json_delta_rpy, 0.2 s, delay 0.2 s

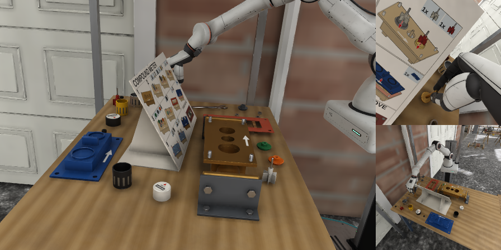R 761 -337 77, -1 0 -100, 97 -25 -1, 0, tips 21 53 176, 23 79 178, 9 62 102, -14 57 91, -30 56 82. Base. Camera 868 982 516, -13 -91 -40, -99 12 6

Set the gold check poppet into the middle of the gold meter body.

{"arm": {"position": {"x": 0.2, "y": 0.5, "z": 5.2}, "middle": {"middle_x": 0.0, "middle_y": -0.3, "middle_z": -1.0}, "ring": {"ring_x": 0.1, "ring_y": 0.4, "ring_z": -2.3}, "little": {"little_x": -0.3, "little_y": 0.4, "little_z": -1.4}}}
